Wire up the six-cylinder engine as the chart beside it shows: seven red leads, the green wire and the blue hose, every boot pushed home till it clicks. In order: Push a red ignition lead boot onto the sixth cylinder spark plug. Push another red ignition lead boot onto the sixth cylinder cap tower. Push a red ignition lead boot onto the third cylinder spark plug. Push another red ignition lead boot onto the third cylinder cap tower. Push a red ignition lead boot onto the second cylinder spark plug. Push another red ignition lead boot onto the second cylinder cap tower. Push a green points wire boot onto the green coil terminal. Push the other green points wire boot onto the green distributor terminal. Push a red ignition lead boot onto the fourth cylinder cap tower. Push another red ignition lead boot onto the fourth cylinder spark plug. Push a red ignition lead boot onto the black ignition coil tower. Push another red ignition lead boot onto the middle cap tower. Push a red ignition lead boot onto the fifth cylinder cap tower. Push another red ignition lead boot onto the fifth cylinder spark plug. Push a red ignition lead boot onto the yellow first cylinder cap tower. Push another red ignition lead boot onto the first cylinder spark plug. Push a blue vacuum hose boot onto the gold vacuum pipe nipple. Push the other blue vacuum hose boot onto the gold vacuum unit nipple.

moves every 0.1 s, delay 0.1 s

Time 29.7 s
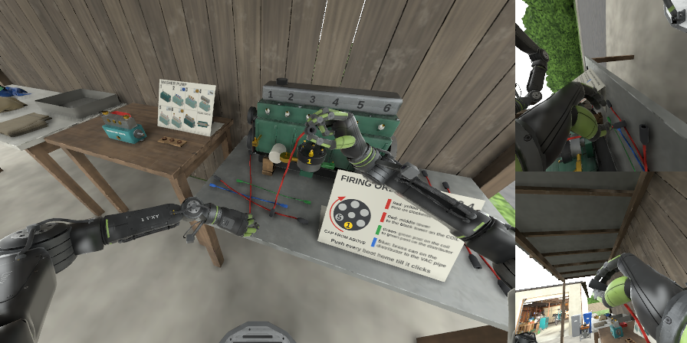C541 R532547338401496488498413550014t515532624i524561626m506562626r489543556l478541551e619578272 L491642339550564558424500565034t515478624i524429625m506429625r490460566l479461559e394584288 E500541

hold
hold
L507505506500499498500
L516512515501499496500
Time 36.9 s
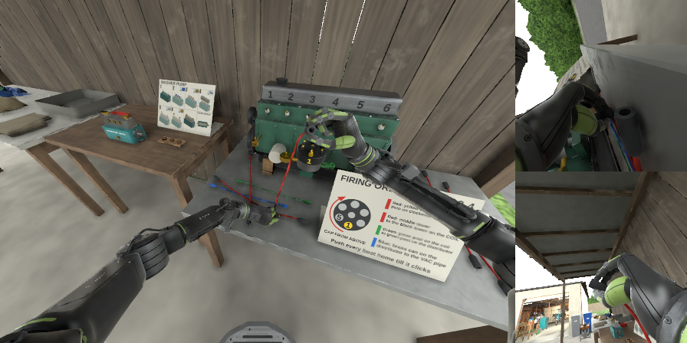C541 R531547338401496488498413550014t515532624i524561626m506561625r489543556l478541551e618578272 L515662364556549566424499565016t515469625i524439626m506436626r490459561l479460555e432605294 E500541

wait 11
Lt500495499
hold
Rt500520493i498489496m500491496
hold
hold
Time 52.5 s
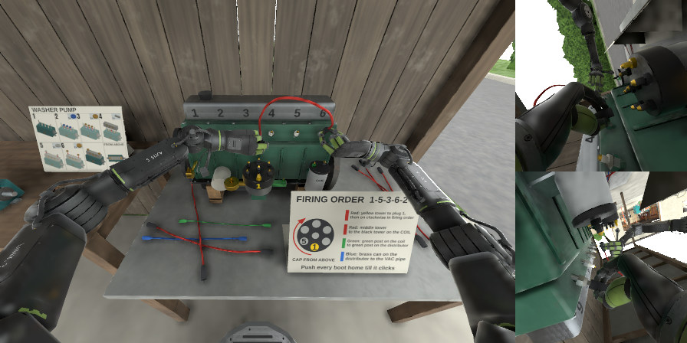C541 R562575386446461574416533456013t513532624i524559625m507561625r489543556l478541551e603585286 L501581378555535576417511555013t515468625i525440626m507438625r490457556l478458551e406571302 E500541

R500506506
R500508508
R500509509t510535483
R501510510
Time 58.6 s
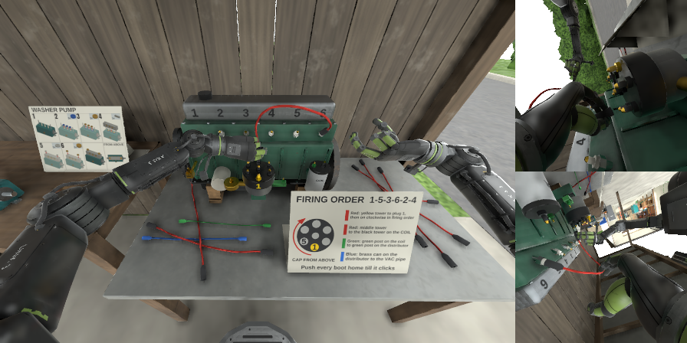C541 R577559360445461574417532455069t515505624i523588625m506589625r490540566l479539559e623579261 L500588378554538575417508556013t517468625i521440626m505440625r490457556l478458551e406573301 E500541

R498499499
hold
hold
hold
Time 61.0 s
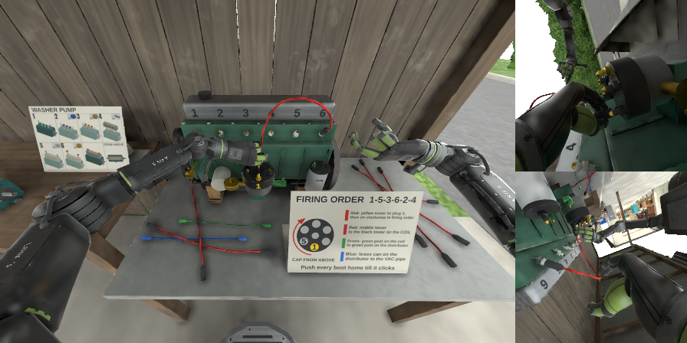C541 R577559360445461574417532455069t515505624i523588625m506589625r490540566l479539559e623580261 L500593378553543573418504557013t512467624i523440626m505437626r490457556l478458551e408573302 E500541

hold
hold
hold
hold
L498500499499500498500t507468486i497519492m500516492
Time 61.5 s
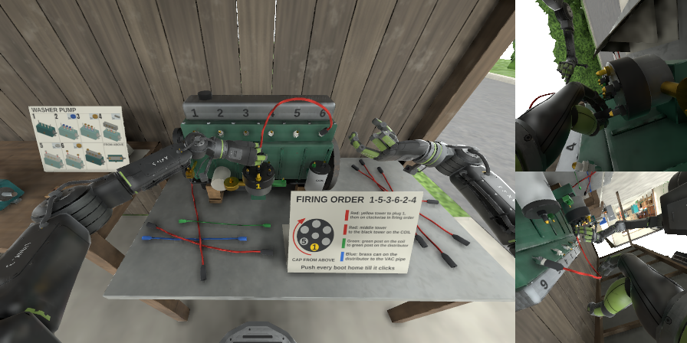C541 R577559360445461574417532455069t515505624i523588625m506589625r490540566l479539559e623580261 L500593378553543573418504557013t512467624i523441626m506438626r490457556l478458551e407573302 E500541

L498502499499499497500t507465484i497521491m500517492
L498504499499498496500t507464483m499518491
L498505498499498496500
L497506498498498496500t509464483i493518492
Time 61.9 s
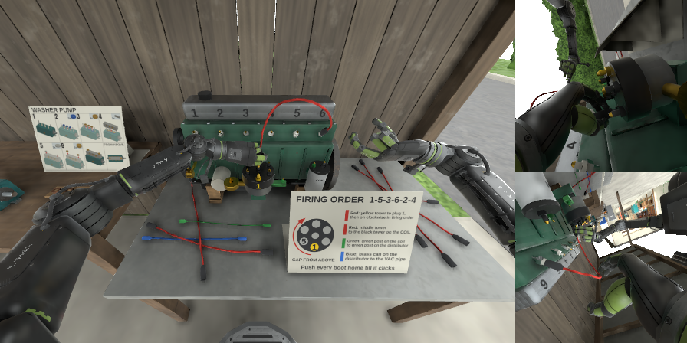C541 R577559360445461574417532455069t515505624i523588625m506589625r490540566l479539559e623580261 L500593378553542573417508556012t512467624i527442625m506438625r490457556l478458551e407575301 E500541

L497505499498498496500
L498505499499499497500
L499505498499499497500t511464483i498521491
L499507498
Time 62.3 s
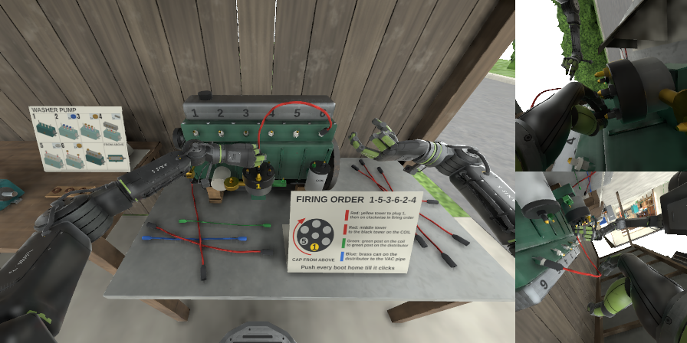C541 R577559360445461574417532455069t515505624i523588625m506589625r490540566l479539559e623580262 L500595378554540574417514553013t511467624i521441625m504438625r490457556l478458551e407578300 E500541

L498510497
L497514498t511463482i491517492
L497516498t508462481i491514493
L497518498
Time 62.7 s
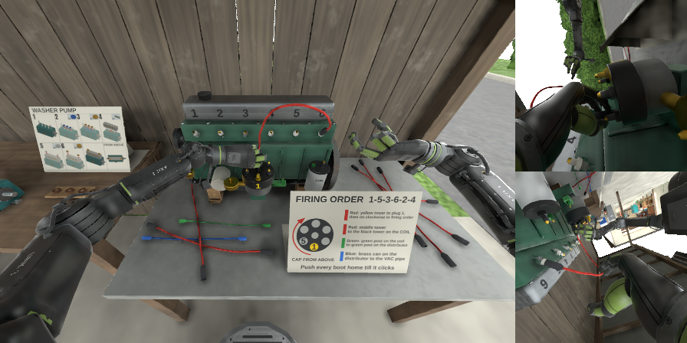C541 R577559360445461574417532455069t515505624i523588625m506589625r490540566l479539559e622580262 L499595378554539574416516552012t511468624i528444625m504438625r490457556l478458551e406579300 E500541

L498518499499500501500t510463482i496517492
L499519499
L498520499
L498520499
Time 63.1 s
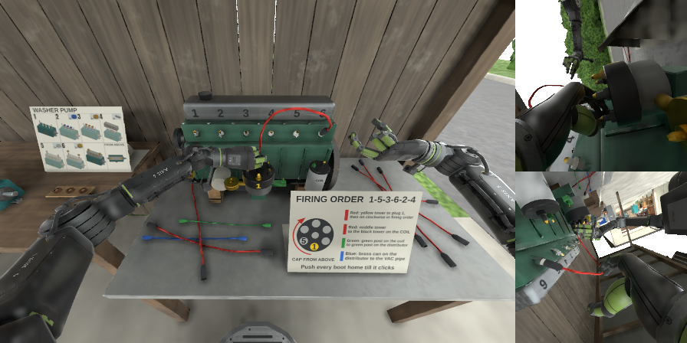C541 R577559360445461574417532455069t515505624i523588625m506589625r490540566l479539559e623580263 L500597379554539575416517552012t506465623i523442625m504436626r490457556l478458551e407581300 E500541

L498519499
L497514498
L497509498
L498506499
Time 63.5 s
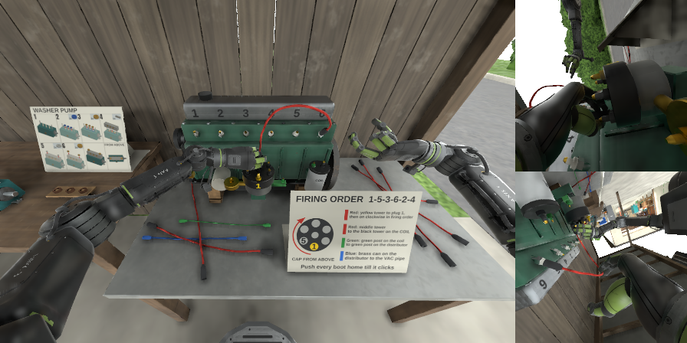C541 R577559360445461574417532455069t515505624i523588625m506589625r490540566l479539559e623580263 L500597379554539575416517551011t506465623i523442625m504436626r490457556l478458551e407581300 E500541

L498504498
L498504498
L498504498
hold
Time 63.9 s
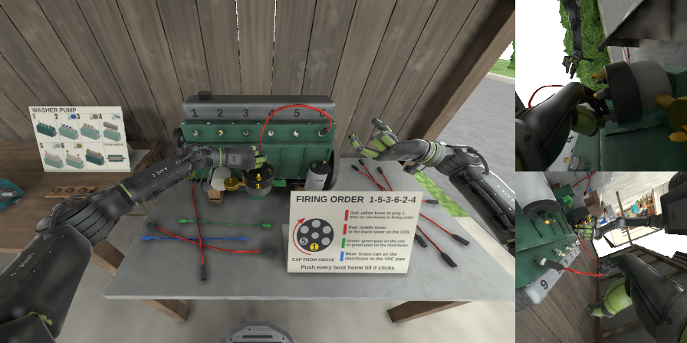C541 R577559360445461574417532455069t515505624i523588625m506589625r490540566l479539559e623580262 L500597378553540574416517551012t507465623i523442625m504436626r490457556l478458551e406580299 E500541

hold
L498503498t506481494i498510497m501510496
L498502498t499500500i500501500m500501500
L498501498500501500500t500502500i500498500m500498500
L498499499t500504500i500496500m499496500
L498498499500500500500t503509500i500492499m500492499r500501502l500501501
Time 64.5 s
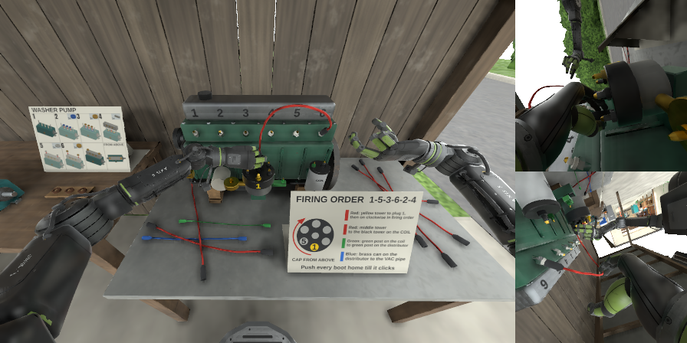C541 R577559360445461574417532455069t515505624i523588625m506589625r490540566l479539559e623580261 L499597378554540574416517552017t507468624i523439625m504434626r490457556l478458551e406579299 E500541

L499497498t505508500i500492499m501493499r500503503l501502505
Lt506505501i501493500m502499500r500502506l500501503
Li500498501m502503500l501501505
L500498499t503500501r500500503l501501504
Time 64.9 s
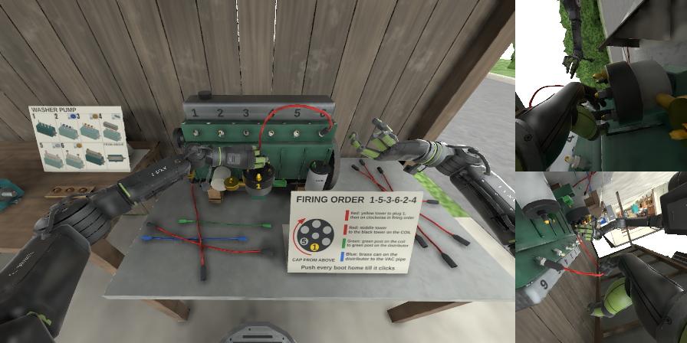C541 R577559360445461574417532455069t515505624i523588625m506589625r490540566l479539559e623580261 L499596378553540574416517551032t512476624i524430625m505428626r490460561l478460555e406579299 E500541

Lt502499500r500500502
Li500501500r500500502l500500502
Lr500500502l500500501
L499498498501500500500r500500502
L498492497505502503500r500500502
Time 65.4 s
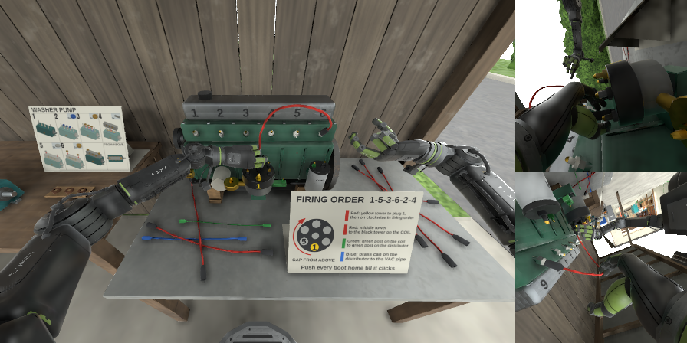C541 R577559360445461574417532455069t515505624i523588625m506589625r490540566l479539559e623580261 L499596378553540574416517552029t515475624i523431626m506431625r490460564l479460559e406579299 E500541

L497486496509503506500
L498486497511504507500
L499492499511504507500
L501496501508503505500
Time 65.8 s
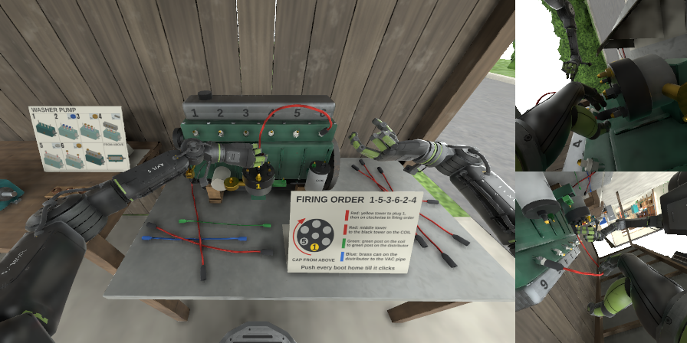C541 R577559360445461574417532455069t515505624i523588625m506589625r490540566l479539559e623580261 L499592377554536576417505556029t515475624i523431626m506431625r490460566l479461559e405576299 E500541

L501498501505502503500
L500499500
L499499499501500500500
L499499499
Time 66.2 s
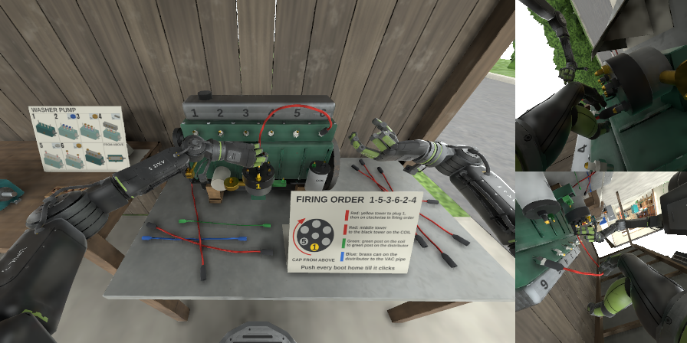C541 R577559360445461574417532455069t515505624i523588625m506589625r490540566l479539559e623580261 L500591378554532578419495559029t515475624i523431626m506431625r490460566l479461559e405575300 E500541

hold
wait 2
Lt500495500i500506500m500505500
hold
Li500506500m500505500
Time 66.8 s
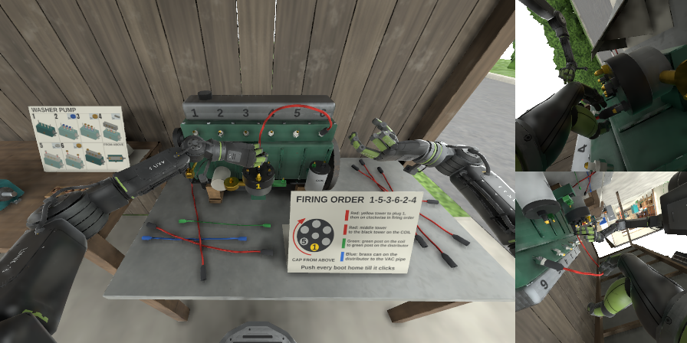C541 R577559360445461574417532455069t515505624i523588625m506589625r490540566l479539559e623580261 L500591378554532578419495559024t515473624i524434626m506433626r490460566l479461559e405575300 E500541

Lt500496500i500506500m500505500
Lt500496500i500502500m500505500
Lt500501500m500506500
Li500500499m500506500
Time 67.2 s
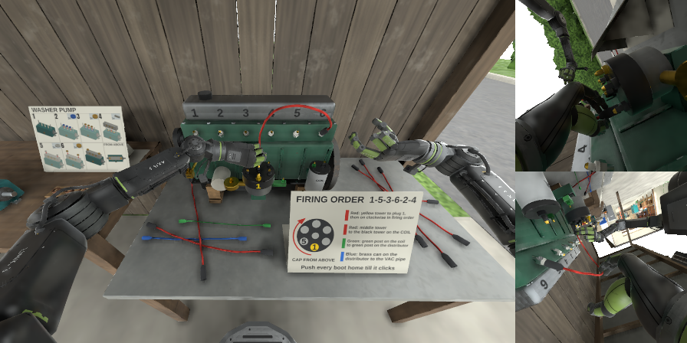C541 R577559360445461574417532455069t515505624i523588625m506589625r490540566l479539559e623580261 L500591378554532578419495559016t515469625i524438626m506439626r490460566l479461559e405575300 E500541

Lt500494499i500505499m500502499
Lt501481494i499510497m500506496r500500498l500500498
Lt502475492i498512496m499508495r500500497
Lt502477492r500500497l501500497
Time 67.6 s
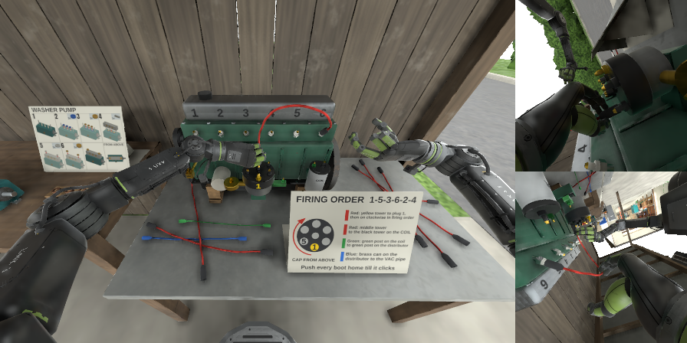C541 R577559360445461574417532455069t515505624i523588625m506589625r490540566l479539559e623580261 L500591378554532578419495559013t515468624i524439626m506441625r490460565l479461558e405575300 E500541

Lt502476491i497513495m499510495r500500497
Lt503474489i497515494m500511494r500500497l501499498
Lt503473489r500500497l500500498
Lr500500497l500500498
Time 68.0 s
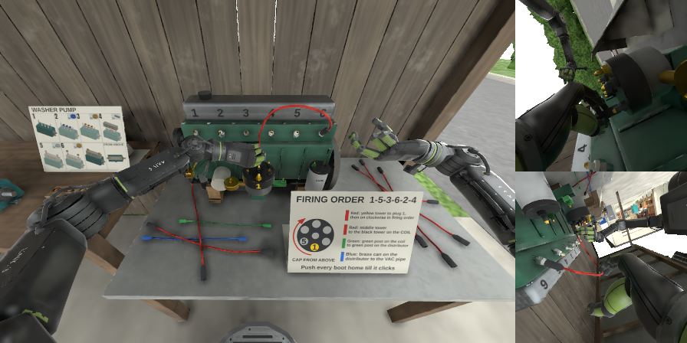C541 R577559360445461574417532455069t515505624i523588625m506589625r490540566l479539559e623580261 L500591378554532578419495559012t515467624i523439625m506442625r490460561l479460555e405575300 E500541

Li498516494l500500498
Lt503472488m499512494r500499497l500499498
Lt503471488l500499498
hold
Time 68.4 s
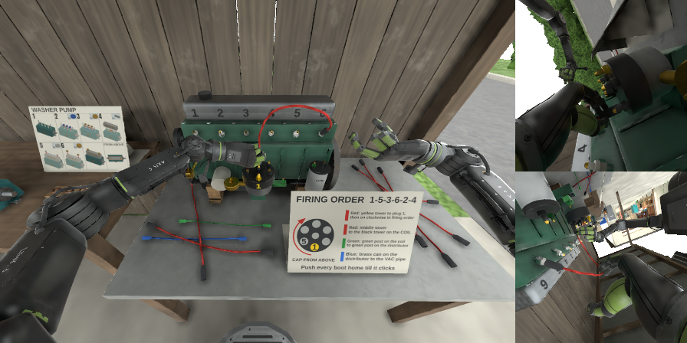C541 R577559360445461574417532455069t515505624i523588625m506589625r490540566l479539559e623580261 L500591378554532578419495559012t515467624i524440625m506442625r490460558l479460553e405575300 E500541

Lr499499499l500499499
L499498499t504464483i496520492m500515492
L498497498501501498500t505463481i496521491m500516491r500499499
L498498498t505462481i497523491m499518491r500498499
L498502498
